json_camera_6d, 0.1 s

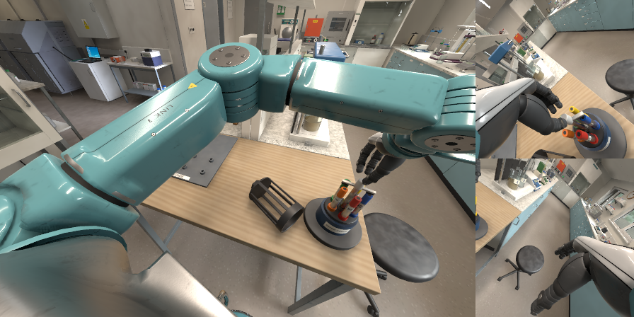R 549 160 118, 0 75 67, 56 -55 62, 96, tips 15 -12 123, 21 106 124, 4 106 125. L 306 37 383, 0 75 67, -37 62 -69, 21, tips 15 -28 125, 24 -64 126, 6 -64 125. Base. Head 34 42. Camera 513, 0 -75 -67
{"right": {"position": [0.549, 0.160, 0.118], "rotation": [-0.830, -0.370, 0.417, 0.557, -0.552, 0.620], "gripper": 0.096, "thumb": [0.015, -0.012, 0.123], "index": [0.021, 0.106, 0.124], "middle": [0.004, 0.106, 0.125]}, "left": {"position": [0.306, 0.037, 0.383], "rotation": [0.928, 0.248, -0.276, -0.371, 0.618, -0.693], "gripper": 0.021, "thumb": [0.015, -0.028, 0.125], "index": [0.024, -0.064, 0.126], "middle": [0.006, -0.064, 0.125]}, "base": [0.000, 0.000, 0.000], "head": [0.592, 0.728]}

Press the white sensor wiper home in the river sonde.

{"right": {"position": [0.549, 0.160, 0.118], "rotation": [-0.830, -0.370, 0.417, 0.557, -0.552, 0.620], "gripper": 0.096, "thumb": [0.015, -0.012, 0.123], "index": [0.021, 0.106, 0.124], "middle": [0.004, 0.106, 0.125]}, "left": {"position": [0.311, 0.025, 0.392], "rotation": [0.928, 0.248, -0.276, -0.371, 0.618, -0.692], "gripper": 0.029, "thumb": [0.015, -0.025, 0.125], "index": [0.024, -0.068, 0.126], "middle": [0.006, -0.068, 0.125]}, "base": [0.000, 0.000, 0.000], "head": [0.591, 0.728]}
